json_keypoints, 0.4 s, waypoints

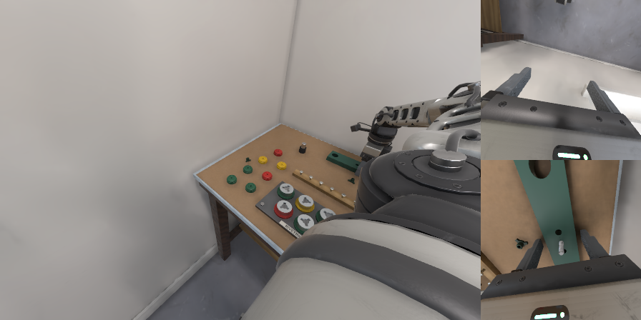R 117 -748 801, -1 1 -100, 0 -100 -1, 74. L 450 187 1143, 0 0 -100, 0 100 0, 110. Base. Head -46 40. Camera 99 -61 1265, 53 -55 -64, -72 -70 0
{"right": {"points": [117.6, -749.3, 920.8, 116.8, -701.5, 801.1, 117.1, -795.2, 800.4]}, "left": {"points": [449.7, 186.8, 1263.2, 449.6, 251.7, 1143.2, 449.8, 121.7, 1143.3]}, "base": [0.0, 0.0, 0.000], "head": [-0.800, 0.700]}

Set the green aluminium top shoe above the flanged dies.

{"right": {"points": [117.0, -749.5, 915.4, 116.5, -702.0, 795.7, 116.8, -795.8, 795.2]}, "left": {"points": [449.5, 186.8, 1263.6, 449.4, 251.7, 1143.6, 449.6, 121.7, 1143.7]}, "base": [-0.2, 0.0, 0.000], "head": [-0.799, 0.700]}
